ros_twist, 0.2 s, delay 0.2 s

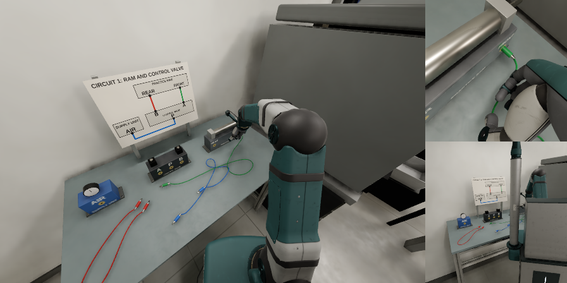R 621 73 92, -15 47 -87, 69 -59 -43, 12, tips 17 28 107, 18 66 108, 6 43 74. Base. Camera 22 175 658, 72 1 -69, 2 -100 0

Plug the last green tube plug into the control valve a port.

twist: {linear: {x: -0.154, y: 0.210, z: 0.000}, angular: {x: -0.01, y: -0.36, z: 0.72}}
gripper: {position: 0.012}
thumb: {thumb_x: 0.000, thumb_y: 0.000, thumb_z: 0.000}
index: {index_x: 0.000, index_y: 0.000, index_z: 0.000}
middle: {middle_x: 0.000, middle_y: 0.000, middle_z: 0.000}
cmd_vel: {linear: {x: 0.000, y: 0.000}, angular: {z: 0.00}}
